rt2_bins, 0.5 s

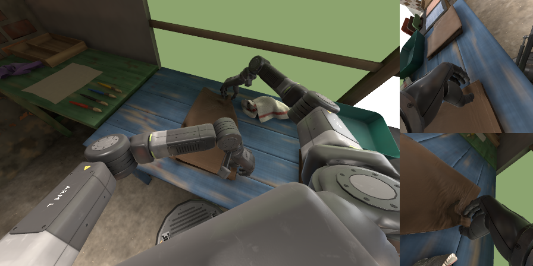R 594 -421 810, -3 -2 -100, 72 69 -4, 31, tips 15 24 124, 21 70 125, 4 70 125, -13 71 122, -28 72 109. L 206 -239 813, 9 10 -99, 60 79 14, 33, tips 15 -23 124, 21 -71 125, 4 -71 125, -13 -72 121, -28 -74 109. Base. Head -22 52. Camera 97 -32 1334, 51 -23 -83, -37 -93 2

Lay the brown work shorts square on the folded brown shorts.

0 122 121 128 123 133 128 146 128 125 128 128 132 128 128 132 128 128 132 128 128 132 128 122 121 129 113 142 127 133 128 134 128 128 122 128 128 122 128 128 122 128 128 122 128 128 128 128 128 128
